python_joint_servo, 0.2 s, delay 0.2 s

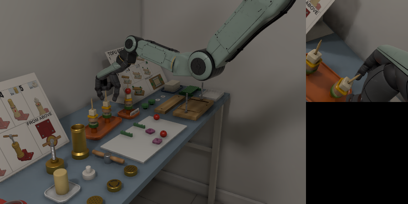R joints 15 33 67 17 -66 -29, 771 -116 123, 0 0 -100, 98 19 0, 23, tips 20 27 148, 20 85 150, 8 54 85, -14 48 78. Torso joints 720. Camera 38 876 577, 43 -83 -36, -89 -46 0
arm.servo_j([0.269, 0.572, 1.166, 0.297, -1.160, -0.501])
arm.gripper.move(0.023)
arm.move_thumb(0.020, 0.027, 0.148)
arm.move_index(0.020, 0.085, 0.150)
arm.move_middle(0.008, 0.054, 0.085)
arm.move_ring(-0.014, 0.048, 0.078)
torso.move(0.720)

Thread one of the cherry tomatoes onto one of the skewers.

arm.servo_j([0.338, 0.443, 1.447, 0.274, -1.301, -0.436])
arm.gripper.move(0.031)
arm.move_thumb(0.019, 0.022, 0.149)
arm.move_index(0.019, 0.090, 0.150)
arm.move_middle(0.008, 0.054, 0.089)
arm.move_ring(-0.014, 0.049, 0.079)
